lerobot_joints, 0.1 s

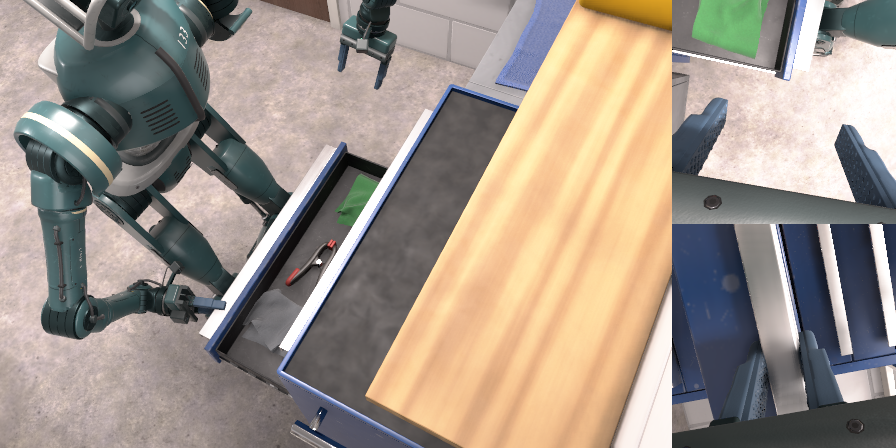R joints 13 43 -115 77 -94 -92 57, 229 -222 64, 94 34 0, 0 0 100, 24. L joints 95 87 -103 120 105 -83 -58, 313 335 326, -16 -26 -95, -99 1 17, 84. Torso joints 357. Base. Camera 886 -516 1417, -34 38 -86, 86 49 -12
{"right_j1.pos": 13.1, "right_j2.pos": 42.9, "right_j3.pos": -114.7, "right_j4.pos": 77.4, "right_j5.pos": -93.9, "right_j6.pos": -92.3, "right_j7.pos": 56.6, "right_grip.pos": 22, "left_j1.pos": 95.5, "left_j2.pos": 86.7, "left_j3.pos": -102.9, "left_j4.pos": 120.1, "left_j5.pos": 104.6, "left_j6.pos": -83.1, "left_j7.pos": -57.7, "left_grip.pos": 76, "t1.pos": 357.3, "forward.pos": 0.0, "left.pos": 0.0, "turn_left.pos": 0.0}

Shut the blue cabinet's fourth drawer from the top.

{"right_j1.pos": 14.7, "right_j2.pos": 43.2, "right_j3.pos": -114.0, "right_j4.pos": 77.6, "right_j5.pos": -93.2, "right_j6.pos": -90.3, "right_j7.pos": 56.7, "right_grip.pos": 13, "left_j1.pos": 95.4, "left_j2.pos": 86.6, "left_j3.pos": -102.9, "left_j4.pos": 120.0, "left_j5.pos": 104.6, "left_j6.pos": -83.1, "left_j7.pos": -57.7, "left_grip.pos": 76, "t1.pos": 357.3, "forward.pos": 0.0, "left.pos": 0.0, "turn_left.pos": 0.0}
